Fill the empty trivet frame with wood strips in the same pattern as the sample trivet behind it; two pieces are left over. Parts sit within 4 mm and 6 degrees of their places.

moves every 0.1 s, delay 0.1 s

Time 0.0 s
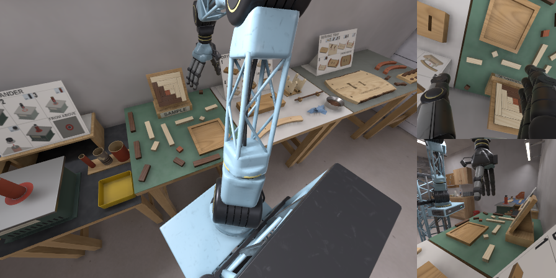C553 R495618444499600500422499437152t500408676i530590678m500590678r470590678e524513338

hold
B495500500
B482500500
B466500500
B452500500
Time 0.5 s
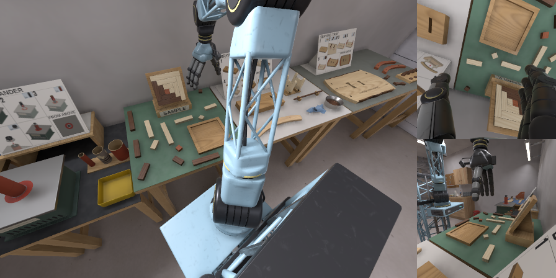C553 R495618444499600499422499437152t500408676i530590678m500590678r470590678e524513339

B445500500
B445500500
B453500500
B467500500
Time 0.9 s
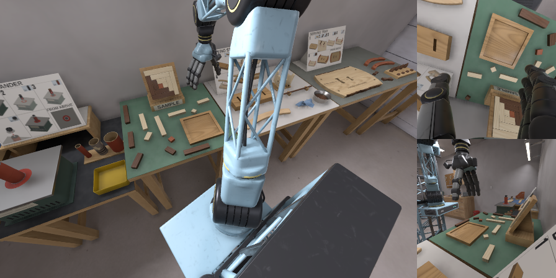C552 R495617444499600500422499437152t500408676i530590678m500590678r470590678e522513340

B484500500
hold
hold
hold
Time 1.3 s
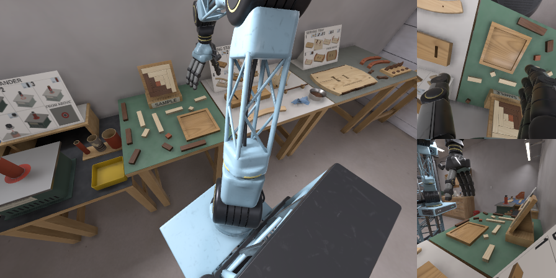C553 R495618444499600500422499437152t500408676i530590678m500590678r470590678e525513338

hold
Ri500502499r500502499
Ri500511495r500511495
Ri500517491r500517491
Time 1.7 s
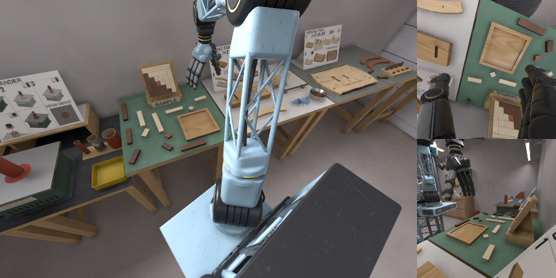C553 R495618444499600500422499437152t500408676i530591678m500590678r470591678e524513338

Ri500523487r500523487
Ri500521487r500521487
Ri500518487r500518487
hold
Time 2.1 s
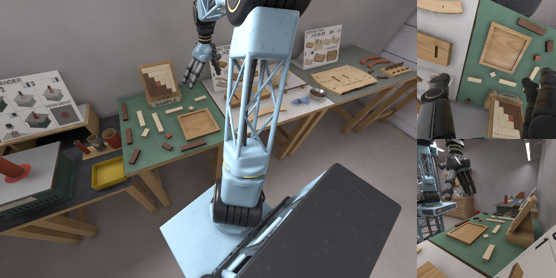C553 R495618444499600500422499437152t500407676i530618663m500590678r470618663e524513338

hold
hold
R498500498t500504500m500497500
R494501495t500507500m500493500
R489503491500499500500t500509500m500491500
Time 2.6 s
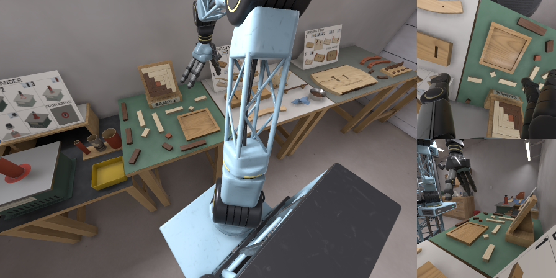C553 R495618444499600500422499437152t500408676i530625657m500589678r470625657e524513338

R484505487t500510499m500490499
R480508483499498501500t500510499m500490499
R476511480499498501500t500508500m500490500
R475514479499498501500t500507500m500490500
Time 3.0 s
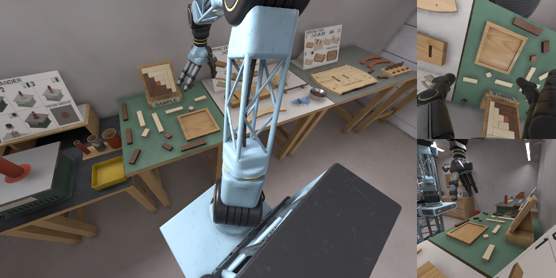C553 R489620439499600500423499436131t500421676i530625657m500576678r470625657e523512336

R474516479499498500500t500506500m500490500
R473518478499497501500t500507500m500489500
R473519479t500507500m500489500
R474521478500498501500t500508499m500489500
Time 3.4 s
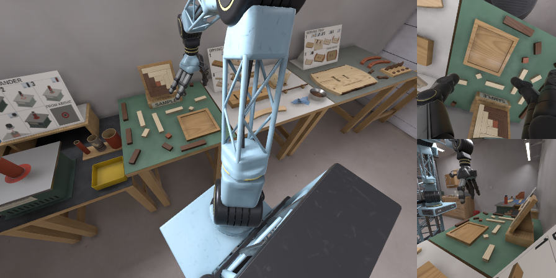C553 R479626431498600498425498434111t500429676i530625657m500563678r470625657e520511334

R474522478500498501500t500508500m500489500
R474524478499497501500t500509500m500489500
R474525479t500509500m500489500
R474527479499498501500t500509500m500488500
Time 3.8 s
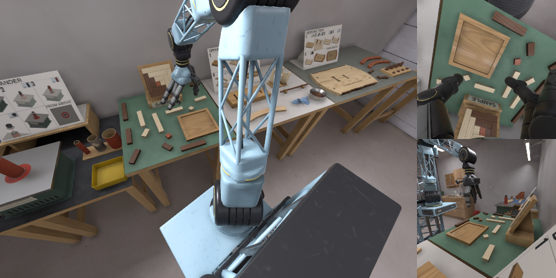C552 R468635422497600498427497432089t500437676i530625657m500550678r470625657e517511333

R473527478500498501500t500509500m500488500
R474528478500497501500t500509500m500489500
R474530479499497501500t500510500m500495500
R474531479t500511500m500497500
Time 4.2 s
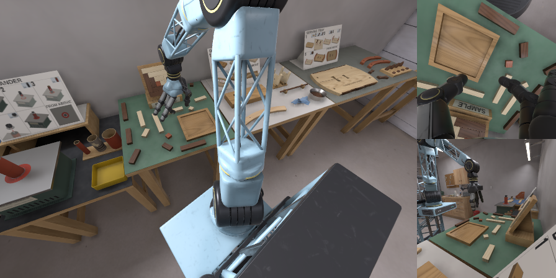C553 R458646413497600497429496430065t500447676i530625657m500536678r470625657e513512336

R474531479499498501500t500511500
R474532477500498501500t500512500
R474532479500498501500t500503499i500499500m500494499r500499500
R477530481500498501500t500509498i500497503m500483496r500497503
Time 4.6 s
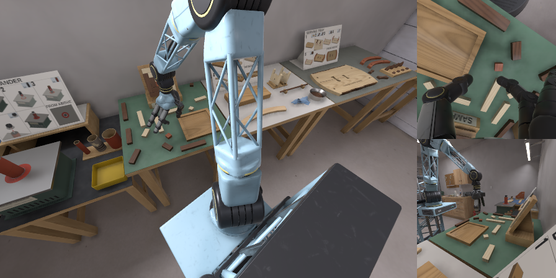C552 R448658404496600496431494428049t500460676i530625657m500533678r470625657e508515341

R481525485500498501500t500503500i500501499m500501500r500501499
R488517489t500503500i500501499m500501500r500501499
R492510493500499501500m500509502
R496505497i500503498r500503498
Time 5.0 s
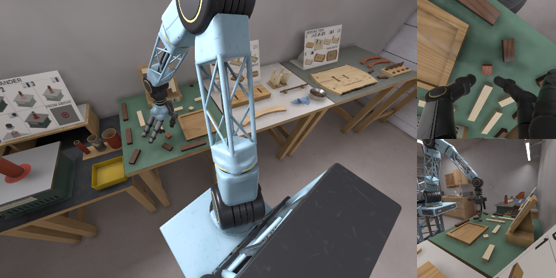C553 R440669398496600495433494426039t500465675i530623658m500527677r470623658e503518346

Ri500504496r500504496
Ri500502498r500502498
hold
hold
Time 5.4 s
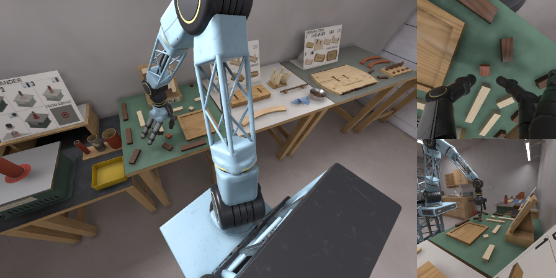C553 R439670397495600496433494426043t500465675i530625657m500532678r470625657e502519346

R501505500
R502512500
R502521500500499500500
R501525500
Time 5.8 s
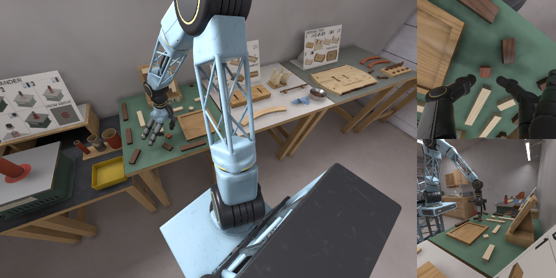C553 R439673397495600495433493426043t500465675i530625657m500532678r470625657e502519347

R501523500
R501517500500500500500
R500509499
hold
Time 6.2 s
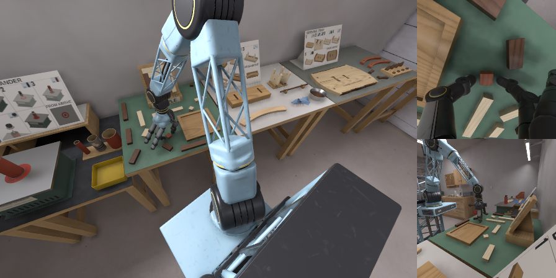C553 R440681397495600495434493425043t500465675i530625657m500532678r470625657e500523353

hold
R500501500t500503500m500497500
Rt500506500m500493500
Rt500509500m500490500
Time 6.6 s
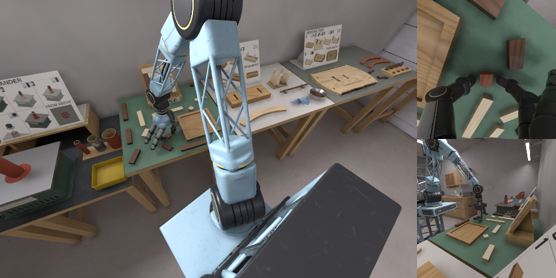C553 R440681397496600496434494425041t500466675i530625657m500530678r470625657e499523353

Rt500511500m500495500
Rt500504500m500495500
Rm500499500
Rt500502499i500498501m500493497r500498501
